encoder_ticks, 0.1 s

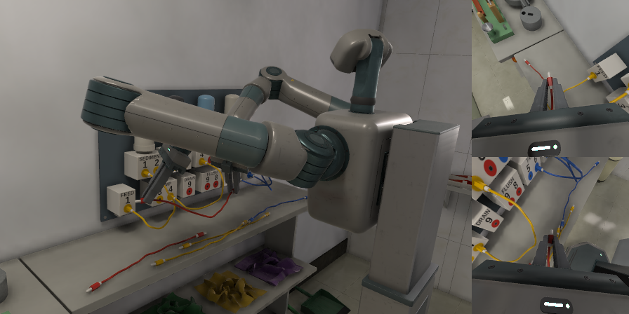R joints 111 -7 -110 109 -81 93 0, 463 29 161, 24 -44 -87, -93 -36 -8, 14. L joints 117 56 -116 139 -104 99 -33, 487 375 204, 29 42 -86, 91 -40 11, 14. Torso joints 725. Camera -341 969 590, 63 -74 -25, -75 -66 6
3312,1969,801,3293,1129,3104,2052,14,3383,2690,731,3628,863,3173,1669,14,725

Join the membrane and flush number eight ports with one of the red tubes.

3340,2019,807,3365,1071,3090,1980,0,3410,2619,775,3647,893,3145,1658,0,725
